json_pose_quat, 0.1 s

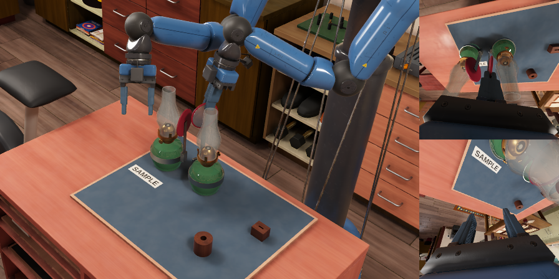R 593 -226 1035, 32 38 -87, -76 65 0, 60. L 425 -124 1039, 29 -9 -95, 25 97 -1, 3. Base. Camera 1351 814 1897, -57 -57 -60, -74 67 6
{"right": {"position": [0.593, -0.226, 1.035], "rotation": [0.233, -0.406, 0.877, 0.107], "gripper": 0.060}, "left": {"position": [0.425, -0.124, 1.039], "rotation": [0.150, 0.125, 0.980, -0.026], "gripper": 0.003}, "base": [0.000, 0.000, 0.000]}

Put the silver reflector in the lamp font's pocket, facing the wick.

{"right": {"rotation": [0.232, -0.406, 0.877, 0.107]}, "left": {"position": [0.438, -0.130, 1.039], "rotation": [0.168, 0.083, 0.982, -0.014], "gripper": 0.000}}
